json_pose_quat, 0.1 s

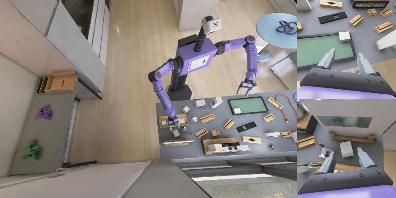R 602 -433 119, 64 2 -77, 3 -100 0, 67. L 527 326 139, 55 -38 -75, -58 -82 0, 69. Base. Camera 741 -630 1347, -39 5 -92, 33 94 -9
{"right": {"position": [0.602, -0.433, 0.119], "rotation": [0.004, -0.941, -0.012, -0.338], "gripper": 0.067}, "left": {"position": [0.527, 0.326, 0.139], "rotation": [0.107, 0.890, -0.283, 0.340], "gripper": 0.069}, "base": [0.000, 0.000, 0.000]}

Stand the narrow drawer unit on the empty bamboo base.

{"right": {"position": [0.618, -0.431, 0.107], "rotation": [0.017, -0.939, -0.040, -0.342]}, "left": {"position": [0.527, 0.325, 0.140]}}
